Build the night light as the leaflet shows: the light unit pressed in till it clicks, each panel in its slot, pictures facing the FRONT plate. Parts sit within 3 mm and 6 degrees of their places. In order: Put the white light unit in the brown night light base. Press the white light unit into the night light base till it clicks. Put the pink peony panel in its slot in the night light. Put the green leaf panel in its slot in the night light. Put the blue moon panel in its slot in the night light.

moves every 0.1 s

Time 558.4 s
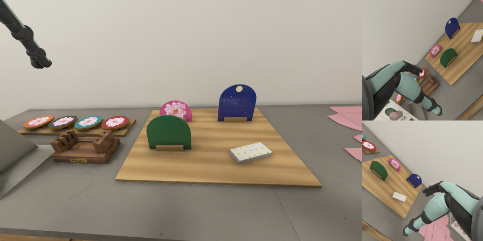C531 R542493283500600500511500599081t513490603i518589604m503589605e595491233 L451507289500600500489500401081t513510603i518411604m503410605e392508253 E508506

R500499499 L500498499
R500496498 L500496498
R500491496501500500500e499493497 L500491496e499492495
R500485495e500485493 L500485495501500500500e498483491
R500480494e500478491 L500480494e497478490
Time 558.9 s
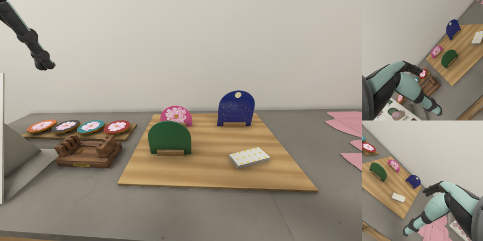C529 R542494285500600500511500599081t513490603i518589604m503589605e595493233 L452507291500600501489501401081t513510603i518411604m503410605e392509253 E508506

R500477495e499475491 L500477495501500500500e498475490
R500474498e497473491 L500474498e500472490
R501472500501500500500e496473492 L501473500e501472491
R501476500e497475493 L501475500e501474493
R500479499e498477494 L500479499e500477494
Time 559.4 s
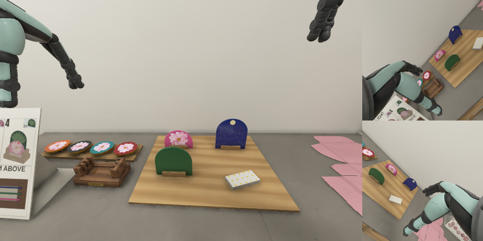C524 R544498295500600501511499599081t513490603i518589604m503589605e594496238 L453512302500600501489501401081t513510603i518411604m503410605e393512259 E508506

R500480499e498477495 L500479498e499477493
R501479499e498477495 L500478499e500476493
R501479499e498478495 L501479499e500478494
R500481499e498479496 L501481499e500479495
R500481500e498479496 L500480499e500479495
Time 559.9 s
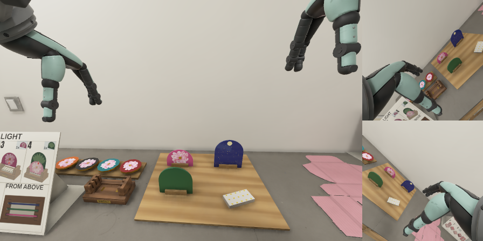C520 R545503305500600501512499599081t513490603i518589604m503589605e595499244 L454517312500600501488501401081t513510603i518411604m503410605e394515265 E508506

R501480500e498478496 L500480499e500478495
R501480499e498478496 L501480499e500478495
R500480499500500500500e497478496 L501479499e501478495
R500479500e496479497 L500479500e501478496
R501479500e497479497 L500480500e501479496
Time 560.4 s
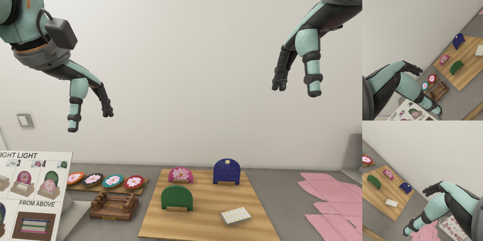C516 R546507314500600501512499599081t513490603i518589604m503589605e594502250 L456521321500600501488501401081t513510603i518411604m503410605e395517271 E508506

R501480500500500500500e497479497 L501480500e502478496
R500480500e497479497 L501480500500500500500e502479497
R501480500e497479497 L500480500e502479497
R501481500e497479497 L500480500e502479497
R501482500500500500500e497480498 L501481500500500500500e502480497
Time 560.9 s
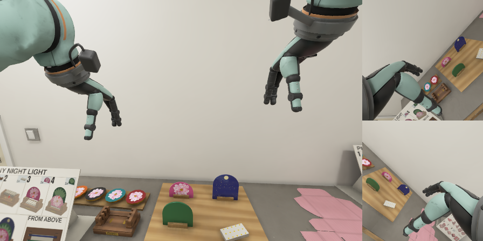C513 R548511322500600500512500599081t513490603i518589604m503589605e593503255 L457524330500600501488501401081t513510603i518411604m503410605e397519276 E508506

R501484500e498481498 L501484500e501481498
R500490501e500485499 L500490500e499486498
R500495501499500500500e500492501 L500495500500500500500e500493500
L500498500
hold
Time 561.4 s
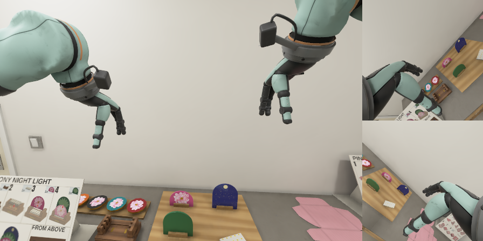C512 R548515327501600499512501599081t513490603i518589604m503589605e594504258 L457528334500600500488500401081t513510603i518411604m503410605e397520279 E508506

hold
L501497498500500500500
hold
B503503503
B511510512
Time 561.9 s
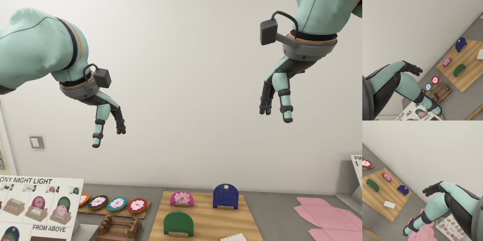C512 R548514327500600500512500599081t513490603i518589604m503589605e593504257 L457528334500600500488500401081t513510603i518411604m503410605e397520280 E508506

R498499501 B522520524
R494500506500500500500 B531529534
B537536541
B541540545
B541540546
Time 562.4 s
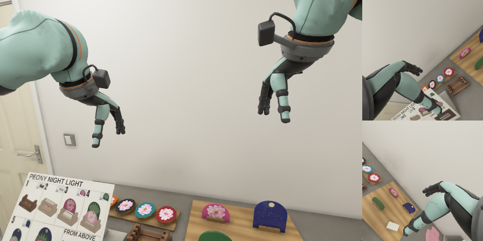C512 R548515327500600499512501599081t513490603i518589604m503589605e596503252 L457528334500600500488500401081t513510603i518411604m503410605e400520276 E508506

B538537543
B532531536
B523523527
B513513515
hold
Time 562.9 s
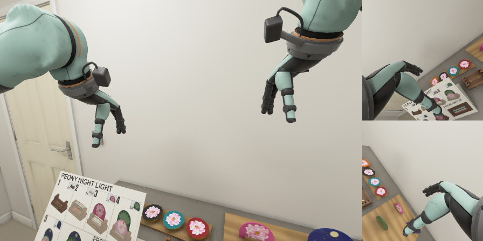C512 R549514325501600499512500599081t513490603i518589604m503589605e597503254 L458528333501600500488500401081t513510603i518411604m503410605e400519276 E508506

hold
hold
hold
hold
hold
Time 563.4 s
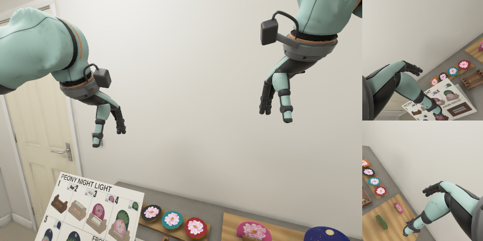C512 R548514327500600500512500599081t513490603i518589604m503589605e593504257 L457528334500600500488500401081t513510603i518411604m503410605e397520279 E508506

hold
hold
hold
hold
E495507
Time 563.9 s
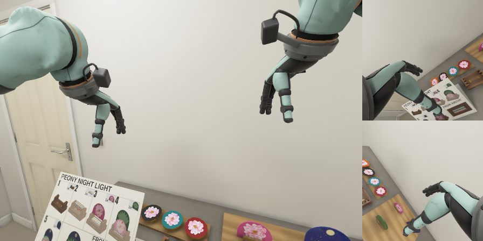C512 R548514327500600500512500599081t513490603i518589604m503589605e593504257 L457528334500600500488500401081t513510603i518411604m503410605e397519279 E508506

E479529
E456562
R500499499 E434592
E422608
E424605
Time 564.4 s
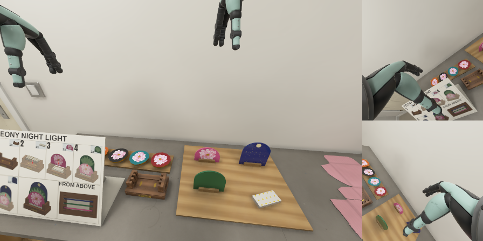C535 R518505336500600500483500599081t513490603i518589604m503589605e581494283 L429518317500600500517500401081t513510603i518411604m503410605e387510247 E491529

E441582
E465549
hold
hold
hold
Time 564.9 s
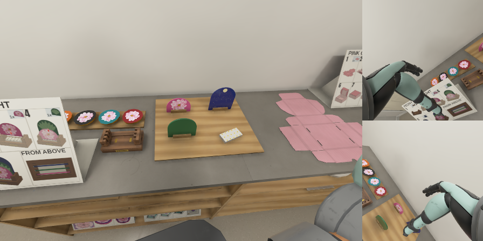C548 R499500339500600500467500595081t513490603i518589604m503589605e571489297 L415514306500600500533500406081t513510603i518411604m503410605e385505230 E482542

hold
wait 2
R506508499t500503501i500497501m500496500
R511519500t500509501i500491501m500491500
R517529502500499500500t500504501i500497501m500499500
R521538503500498500500t500515503i500491502m500495501
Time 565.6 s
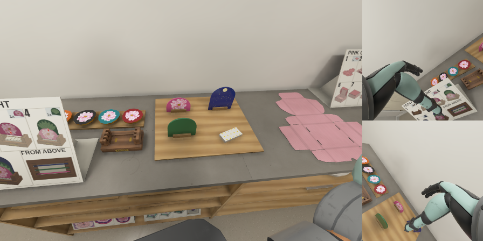C548 R503508340500600500467500594075t513496605i518583606m503584605e578493299 L415514306500600500533500406081t513510603i518411604m503410605e385505230 E482542

R524543503t500503500i500497500m500496500
R525545503499499500500i500497499m500496499
R524545503500498500500m500497499
R523545502500498500500i500501500m500499500
R523545502t500513500i500492501m500494500
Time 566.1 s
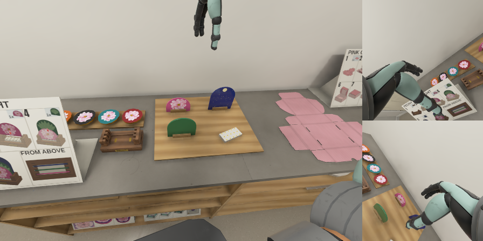C548 R516534342500600501464499593068t513499605i518580605m503580605e595507300 L415513306500600500533500406081t513510603i518411604m503410605e385505230 E482542

R523545503499499500500t500501500i500499500m500499500
R524546503500498500500t500505500i500496500m500498500
R524546503500498500500t500494499i500504499m500502500
R524545503
R523545502499499500500
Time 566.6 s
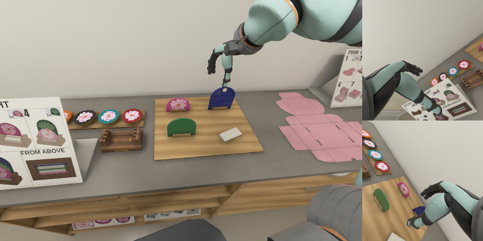C548 R529561345500600500461500592063t513502605i518578605m503578605e608519296 L415513306500600500533500406081t513510603i518411604m503410605e385505230 E482542

R523545502500498500500i500501500
R523546503500498500500
R523545503
R523545503500499500500
R523545503500498500500
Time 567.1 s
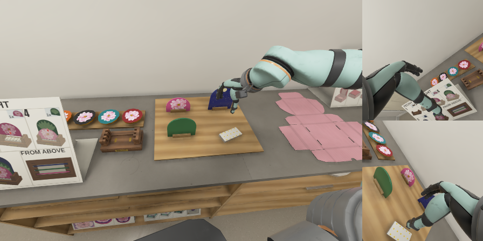C548 R542587347500600500458500591066t513500604i518579605m503578605e616527291 L415513306500600500533500406081t513510603i518411604m503410605e385505230 E482542

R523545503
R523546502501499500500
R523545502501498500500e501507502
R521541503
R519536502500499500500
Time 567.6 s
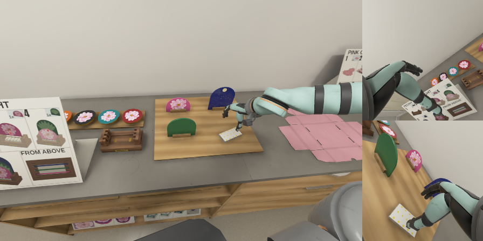C548 R554613349500600500455500590066t513500604i518579605m503578605e617532291 L415513306500600500533500406081t513510603i518411604m503410605e385505230 E482542

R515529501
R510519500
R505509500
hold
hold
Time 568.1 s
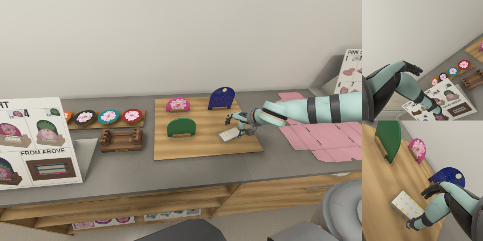C548 R559623350500600500455500589066t513500604i518579605m503578605e617535292 L415513306500600500533500406081t513510603i518411604m503410605e385505230 E482542

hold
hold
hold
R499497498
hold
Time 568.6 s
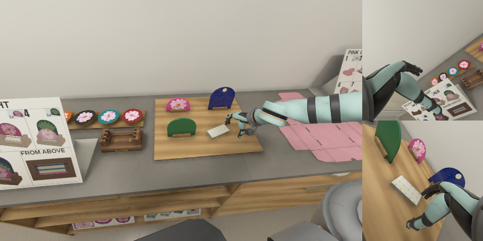C548 R559623350500600500455500589066t513500604i518579605m503578605e617535292 L415514306500600500533500406081t513510603i518411604m503410605e385505230 E482542

R500497499
hold
hold
R492495501500499500500
R484492504
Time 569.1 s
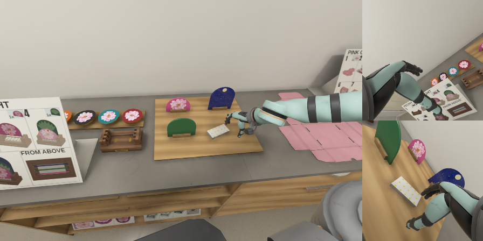C548 R558622350500600500455500589066t513500604i518579605m503578605e617535293 L415513306500600500533500406081t513510603i518411604m503410605e385505230 E482542

R475492507500499500500
R470494509
R477501507500499500500
R488507503
R496505500
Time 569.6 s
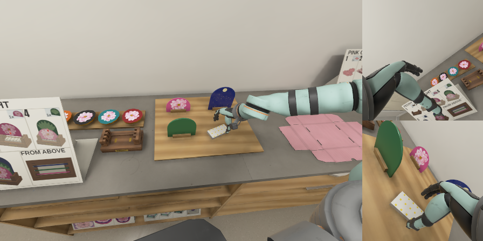C548 R546622354500600499453500588066t513500604i518579605m503578605e611538301 L415514306500600500533500406081t513510603i518411604m503410605e385505230 E482542

hold
hold
hold
R499503499
R499509499
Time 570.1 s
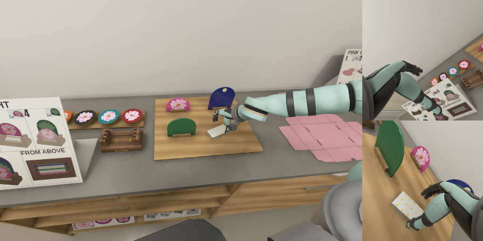C548 R546623354500600500453500588066t513500604i518579605m503578605e610538302 L415513306500600500533500406081t513510603i518411604m503410605e385505230 E482542

R499514499
R500516499
R501513499
R500509499
hold
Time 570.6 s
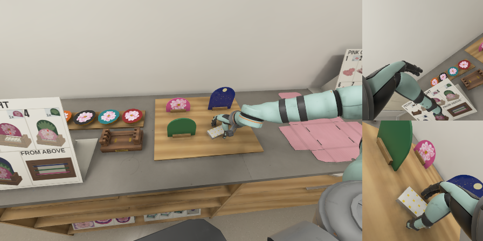C548 R546631354500600500453500588066t513500604i518579605m503578605e609543304 L415514306500600500533500406081t513510603i518411604m503410605e385505230 E482542

hold
hold
Rt502514500i500490500m500492500
R500499499t502515501i500490501
Rt502514500i500490500m500492500
Ri500490500m500493501
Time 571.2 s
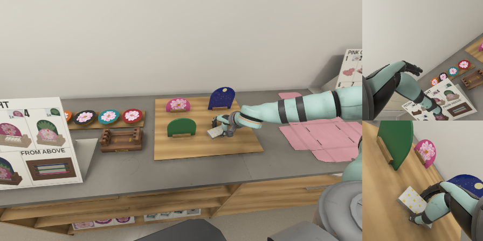C548 R546631354500600500453500588045t515513605i518569606m504571605e609543304 L415514306500600500533500406081t513510603i518411604m503410605e385505230 E482542

Ri500492499m500493500
Rt500504500i500490499m500493500
Ri500490498m500492499
Ri500490498m500492499
Ri500490498m500492498
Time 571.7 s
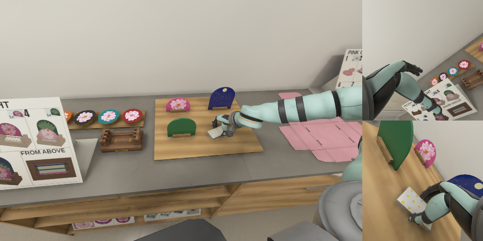C548 R546631354500600500453500588040t515511605i518563605m504563605e609543304 L415514306500600500533500406081t513510603i518411604m503410605e385505230 E482542

Rm500492498
Ri499493499
hold
hold
hold
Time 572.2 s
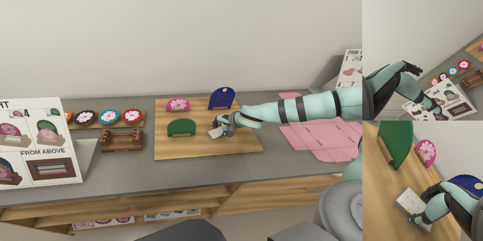C548 R546631354500600500453500588040t515508605i517561605m503561605e609543304 L415514306500600500533500406081t513510603i518411604m503410605e385505230 E482542

hold
R501499498
hold
R500499499
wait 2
R500489499
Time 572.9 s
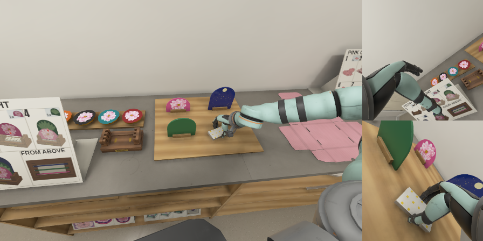C548 R546631354500600499453500588040t515508605i517561605m503561605e609543304 L415514306500600500533500406081t513510603i518411604m503410605e385505230 E482542

R499477499e502486495
R497464499e502480493
R494454498e503476490
R488449496500501500500
R481450496500502500500
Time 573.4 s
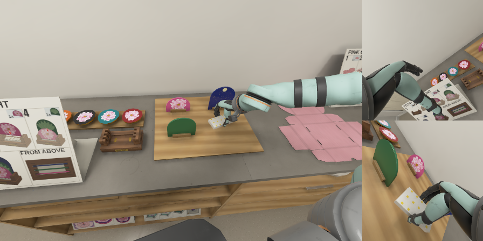C548 R542609353499600500454500589040t515508605i517561605m503560605e611533299 L415513306500600500533500406081t513510603i518411604m503410605e385505230 E482542

R472455496500503500500
R464462495500504500500
R457472494500505500500
R452481493500505500500
R449488493500505500500
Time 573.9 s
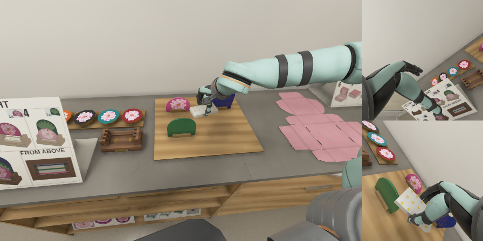C548 R520593350500600500462500593040t515508605i517561605m503560605e600527308 L415513306500600500533500406081t513510603i518411604m503410605e385505230 E482542

R448493492500505500500
R449498492500505500500e448496527
R449501492500505500500e446496523
R449505492500505500500
R449508492501505501500
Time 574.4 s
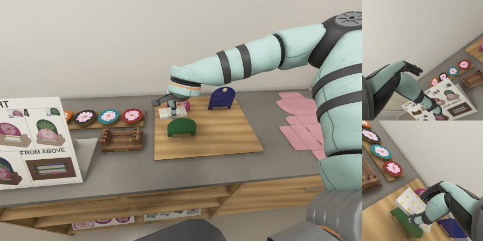C548 R491595346501600499472501596040t515508605i517561605m503560605e572525321 L415513306500600500533500406081t513510603i518411604m503410605e385505230 E482542

R450510493501505501500
R452513493500505501500
R453516493500505501500
R453518493501505501500
R454520493501505501500
